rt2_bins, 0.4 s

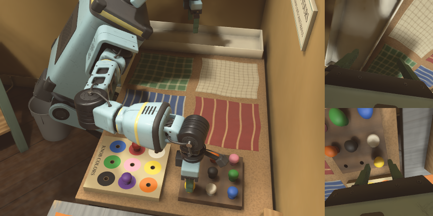R 282 -732 873, 1 2 -100, -30 -95 -2, 50. L 431 29 961, 0 0 -100, 0 -100 0, 110. Base. Camera 127 -1336 1730, 9 73 -67, 99 -13 -1

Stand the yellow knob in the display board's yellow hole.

0 128 127 108 128 128 128 139 128 128 128 128 128 128 0 128 128 128
